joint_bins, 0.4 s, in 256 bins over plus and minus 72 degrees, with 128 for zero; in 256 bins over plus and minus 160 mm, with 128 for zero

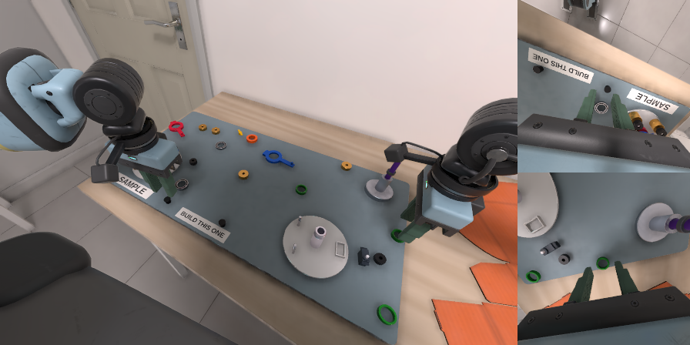R joints 123 38 -87 105 -89 93 -15, 506 -157 52, 0 0 -100, 99 -13 0, 40. L joints 129 73 -90 130 95 -93 59, 398 320 66, 0 -1 -100, -4 100 -1, 28. Torso joints 309. Base. Head 22 47. Camera 218 30 409, 63 26 -73, 38 -93 0

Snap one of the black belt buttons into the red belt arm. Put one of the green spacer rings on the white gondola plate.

128 128 128 128 128 128 128 92 127 130 127 128 126 129 126 65 128 128 128 128 128 128
